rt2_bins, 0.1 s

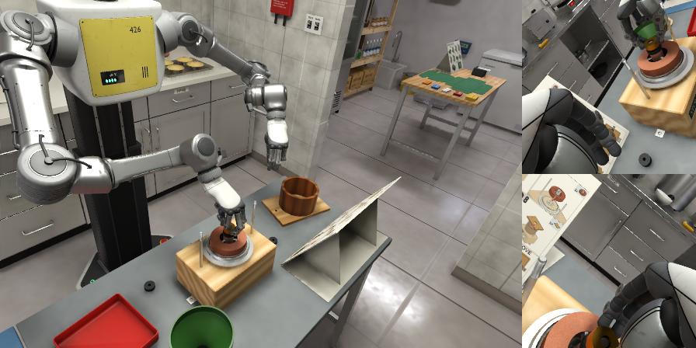R 599 18 215, 0 -1 -100, 100 8 0, 26, tips 15 30 134, 25 73 135, 6 72 135, -11 43 68. L 499 297 264, 0 0 -100, -82 57 0, 25, tips 15 -30 134, 25 -71 135, 7 -71 135, -11 -44 71. Base. Camera 1099 -467 865, -53 64 -56, 72 69 10

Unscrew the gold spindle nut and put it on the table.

0 128 127 128 128 129 174 227 128 128 128 128 128 128 128 128 128 128 128 128 128 128 128 128 128 128 192 128 128 128 128 128 128 128 128 128 128 128 128 128 128 128
